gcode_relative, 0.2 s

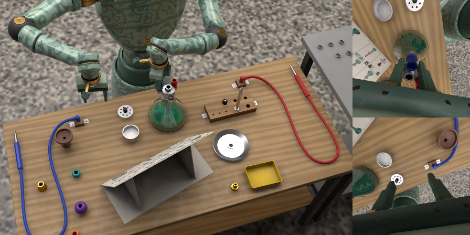R 464 -302 254, 1 0 -100, -22 -98 0, 68. L 452 -41 236, 1 1 -100, -85 53 0, 28. Base. Camera 1534 -366 1719, -51 19 -84, 31 95 3

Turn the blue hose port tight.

T2 G91 G1 X0.0 Y-0.6 Z0.3 A0.1 B0.0 C8.4 S27.9
